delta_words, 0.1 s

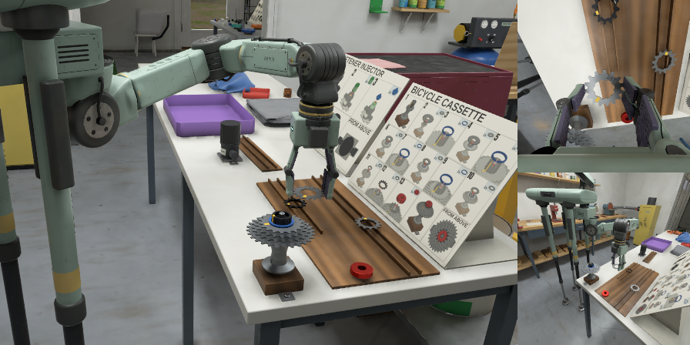R 119 405 942, 0 100 1, 99 0 11, 62. Base. Camera 1322, 2 37 93, 100 -5 0

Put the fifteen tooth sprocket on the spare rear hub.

R left 10 up 25 near 24 cw 10 close 7 B500500500
